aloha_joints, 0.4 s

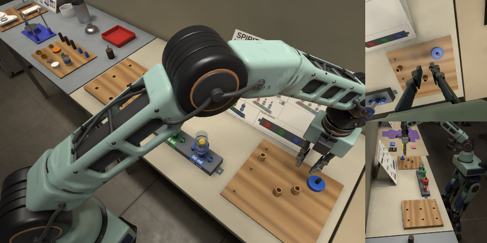R joints 36 53 -6 68 5 60 -34, 515 -394 961, -1 0 -100, -13 -99 0, 28. Torso joints 422. Base. Camera 72 -305 1587, 48 39 -78, 56 -83 -6
[0.625, 0.921, -0.099, 1.181, 0.084, 1.050, -0.595, 0.20, 0.422, 0.000, 0.000, 0.000]

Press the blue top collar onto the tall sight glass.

[0.683, 1.091, -0.098, 0.938, 0.084, 1.111, -0.632, 0.20, 0.422, 0.000, 0.000, 0.000]
